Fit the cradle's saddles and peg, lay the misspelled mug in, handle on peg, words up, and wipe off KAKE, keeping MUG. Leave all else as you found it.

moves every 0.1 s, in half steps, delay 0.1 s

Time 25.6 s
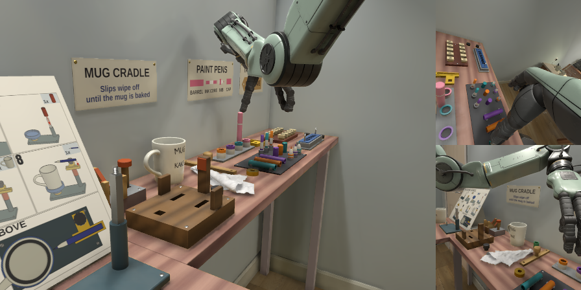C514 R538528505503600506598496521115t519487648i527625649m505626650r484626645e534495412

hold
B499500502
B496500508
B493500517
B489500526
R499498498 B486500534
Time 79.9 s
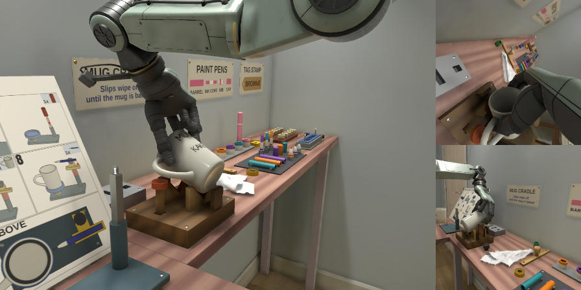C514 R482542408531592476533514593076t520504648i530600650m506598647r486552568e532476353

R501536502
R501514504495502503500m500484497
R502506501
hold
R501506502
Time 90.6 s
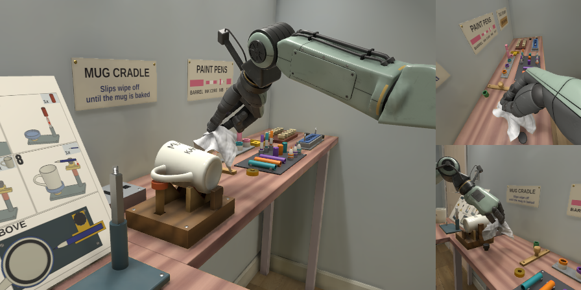C514 R498531440435573519550523583000t519549649i531556649m508563652r486551567e579505339

R483474461482498503500
R489486476488498501500
R495496489t502520492i497494497m499487493
Rt501514495i498496498m499490495r500501500
R500500500t501511497i498497499m499491496
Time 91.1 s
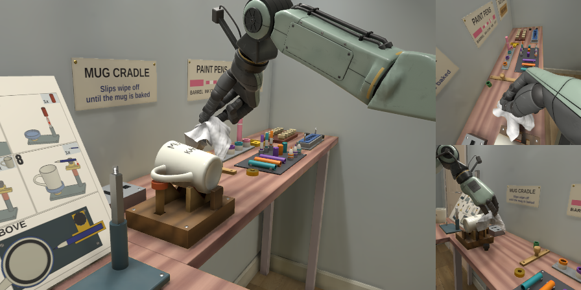C514 R495527433434574511549531581000t520549649i531557649m510563652r486552567e577504340

hold
hold
hold
hold
hold
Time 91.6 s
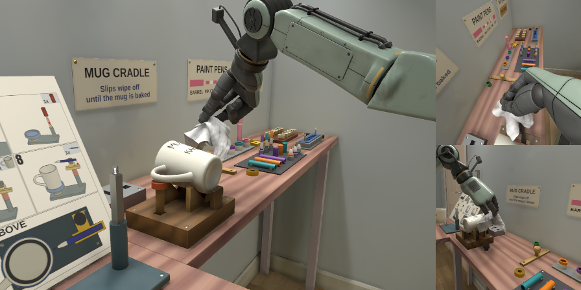C514 R495527433434574511549531581000t520549649i531558650m509563652r486552567e577504340

hold
hold
hold
hold
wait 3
R501504487493500504500
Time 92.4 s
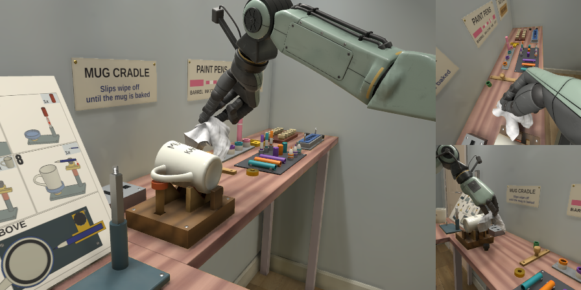C514 R495527433434574511549531581000t520549649i531558650m509563652r486552567e577504340

R503510472486500510500
R505516457477500514500
R503520448470500518500
R500522444468500519500t500512496i498495498m498490495
R496524445470500518500t501515495i498494498m498489495
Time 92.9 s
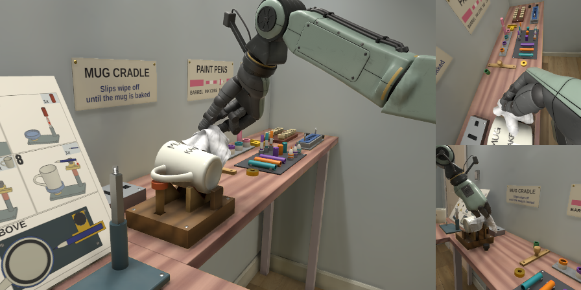C514 R495531421424565496544555571000t520549649i531558650m509563652r486552567e582506337

R491522451475500515500t501517494i498493497m498488494
R489516457484500508500t502519493i497492497m499487493
R486504464501498498500t502517494i498494498m499489494
R484494469516498490500t501511496i499497499m499491495
R481490468523500486500t501512496i499496498
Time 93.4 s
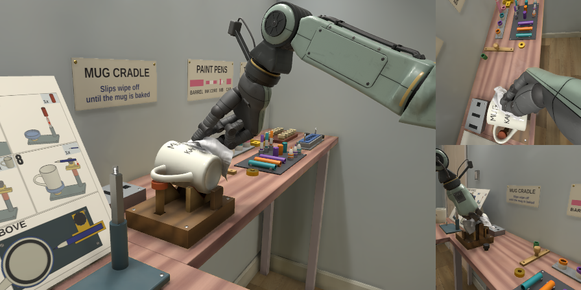C514 R492533410422562492541561568000t520549649i531557649m508563652r486552567e584507332

R478492462526500483500t501513495m499490495
R475498459528498482500t500508498i498497499m500492497r500499502
R472506458528498482500r500498504
R470516456526498483500r500498505
R465526455526498481500t500508497m498491496r500498504
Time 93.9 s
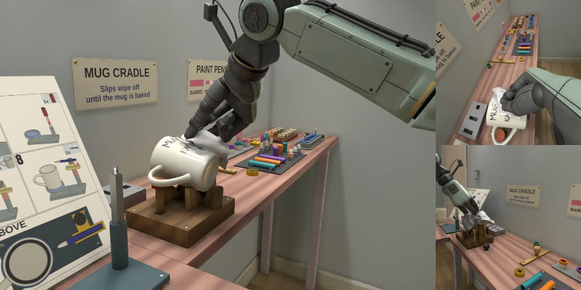C514 R489530404431572510549535580000t520549649i531559650m510564652r486551570e584508327

R466536457524498481500r500499503
R470542466519498485500
R485544483504500491500t501512497
R499542498489500499500t501514496i499496499
R510538516477498506500t501516495m499495499
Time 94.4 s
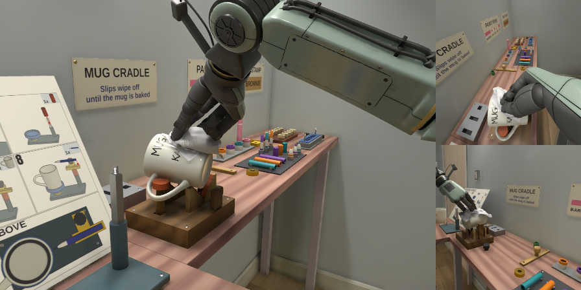C514 R485529398437575522551518584000t520545650i530557649m508559648r487549574e582508324

R517532524470498510500t501517495r500500499
R520530528468500513500t501518494i499496498m499495499
R518526528469500515500t501519494i499495498m499494499r500501498
R518522528469500516500t501520493
R519520532471500516500t501521493m500494499r500501498
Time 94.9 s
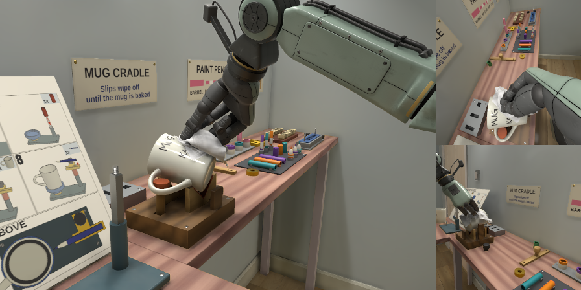C514 R489531405427568501545548575000t520545650i531556649m508557648r486550572e584508329

R517522535473500515500t501522492i498494498m500494498
R518520537476500512500t501523492i497494498r500500498
R520510536491500505500t501524491i497493497m499493497
R519496532508500498500r500501498
R519488526522502490500t499517494i499496498m499496498r500501498
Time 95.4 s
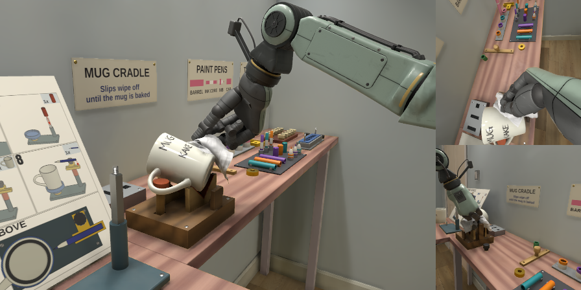C514 R494534414422562492541560568000t521545650i530556649m509557649r486551569e584507333

R521484523532504487500t499515495i499497499m499497499
R520484522536502486500t499516495m499496499
R520484522536502486500t500518494i498495498
R520486520536504486500t500520493i498494497m499494497
R519486518536504486500t500522492i497493497m499493497
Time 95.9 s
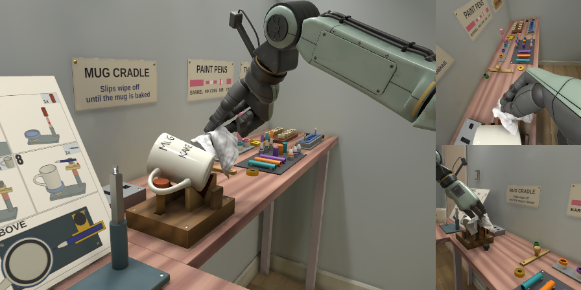C514 R500530421430570515549530582000t521546650i531557649m508558649r486551568e587508328

R519484518536502486500t500524491i497492497m499492496
R518486520534502489500t501526490m499491496
R514490515528502490500i497491496
R511494510521502492500
R506496507t500523492i498493497m498493496
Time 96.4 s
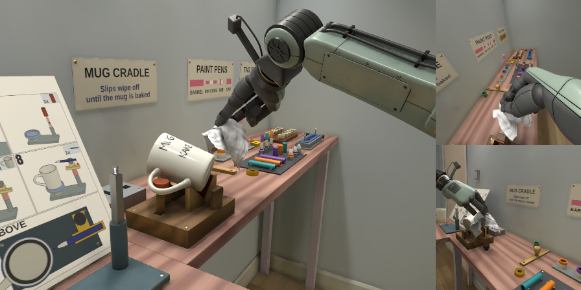C514 R505526426438570536552501586000t522546650i530557649m509558649r486551568e591509324

R501500502t499517494i499496498m498495498r500501499
Rt499515496i499497499m499496499
hold
hold
Rt499515495m499496498
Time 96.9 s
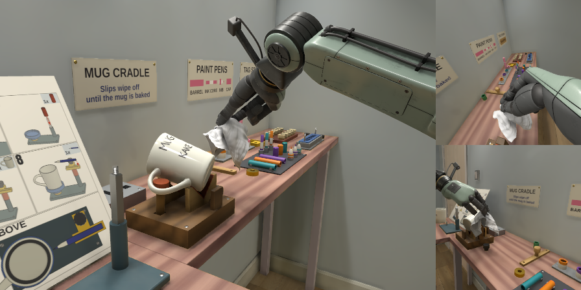C514 R505526426439570537552501586000t521546650i531558650m509558650r486552567e591509324

hold
R500500500502500499500
hold
R500500500500500500500
hold
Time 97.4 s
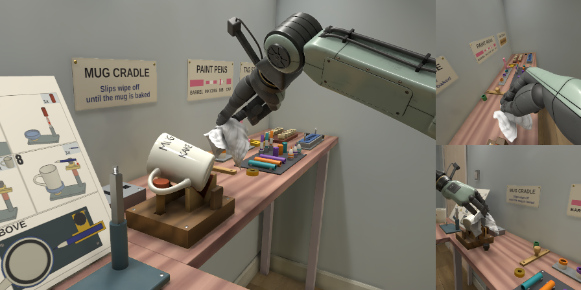C514 R505526426439570537552500586000t521546650i531558650m508558649r486552567e591509323

hold
hold
hold
R500502508
R502504522502500499500
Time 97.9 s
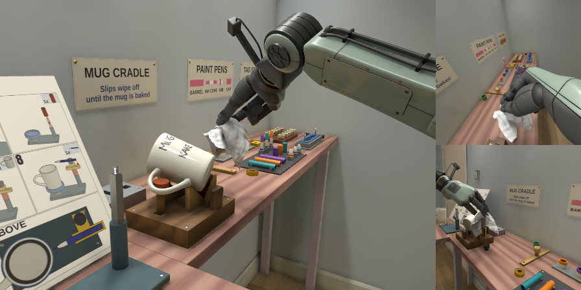C514 R505526427439570537552500586000t521546650i531558650m508558649r486552567e591509324

R501508543506500498500
R499514560508500498500
R500528570510500499500t499516495i499495498m500495498
R501540574512500499500t500518494i498494498m500494498
R501554566512500497500t500520493i498493497m499493497
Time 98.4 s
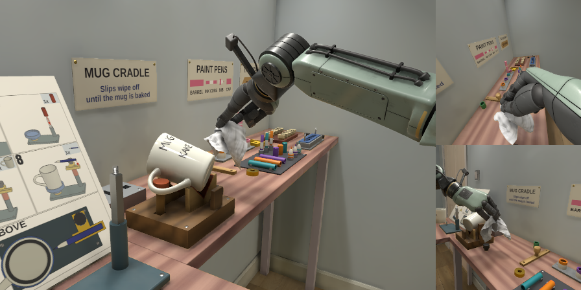C514 R505531441439568541551494586000t521546650i531558649m508558649r486552567e587508329

R500566556512500497500t500522492i497492497m499492496
R501578543512500499500t500524491i497492497m499492496
R502584532512502499500t501527490i497492497m499491495
R501584520512502497500
R499578511510500497500
